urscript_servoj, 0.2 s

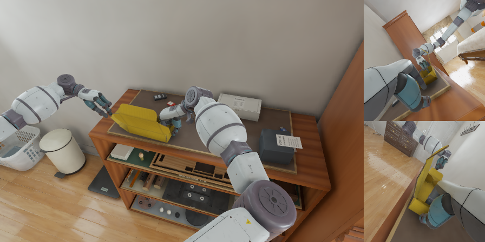R joints 101 40 -70 82 106 -67 -53, 803 -107 34, 2 8 -100, 5 100 8, 0, tips 21 44 152, 25 68 154, 9 56 76. L joints 90 43 -53 63 135 -82 -84, 817 237 60, -2 -57 -82, 3 82 -57, 12, tips 22 -33 152, 24 -76 154, 8 -54 92. Torso joints 390. Base. Camera 193 -401 715, 69 26 -68, 31 -95 -5
servoj([1.7691, 0.6945, -1.2207, 1.4342, 1.8521, -1.1759, -0.9296]) # right
rq_move(255) # right
set_thumb([0.021, 0.044, 0.152]) # right
set_index([0.025, 0.068, 0.154]) # right
set_middle([0.009, 0.056, 0.076]) # right
servoj([1.5777, 0.7520, -0.9168, 1.1004, 2.3517, -1.4304, -1.4585]) # left
rq_move(230) # left
set_thumb([0.022, -0.033, 0.152]) # left
set_index([0.024, -0.076, 0.154]) # left
set_middle([0.008, -0.054, 0.092]) # left
set_torso([0.390])
set_base([0.000, 0.000, 0.0000])

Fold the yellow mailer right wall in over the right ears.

servoj([1.7558, 0.6864, -1.2269, 1.4177, 1.8541, -1.1748, -0.9413]) # right
set_thumb([0.023, 0.055, 0.149]) # right
set_index([0.026, 0.061, 0.151]) # right
set_middle([0.009, 0.056, 0.079]) # right
servoj([1.5805, 0.7467, -0.9181, 1.0897, 2.3507, -1.4346, -1.4607]) # left
rq_move(228) # left
set_thumb([0.021, -0.036, 0.152]) # left
set_index([0.024, -0.076, 0.153]) # left
